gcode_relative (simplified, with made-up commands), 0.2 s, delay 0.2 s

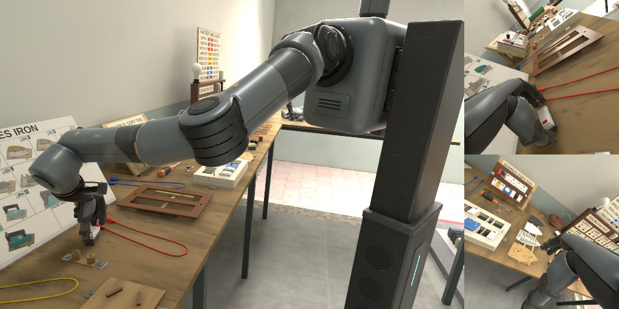R 540 -302 231, -2 0 -100, 94 34 -2, 96, tips 17 -13 122, 29 106 123, 6 107 125, -18 107 121. L 398 571 43, 0 0 -100, -77 63 0, 59, tips 17 -8 124, 27 -83 125, 6 -83 125, -13 -40 67. Base. Camera -320 778 463, 70 -65 -30, -67 -74 6

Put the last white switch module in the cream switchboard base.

T2 G91 G1 X-0.1 Y0.1 Z-1.1 A-0.1 B0.1 C-0.1 S45.8
T2 M100 (thumb) 0.0 -2.2 0.0
T2 M100 (index) -0.3 2.9 0.0
T2 M100 (middle) 0.0 2.9 0.0
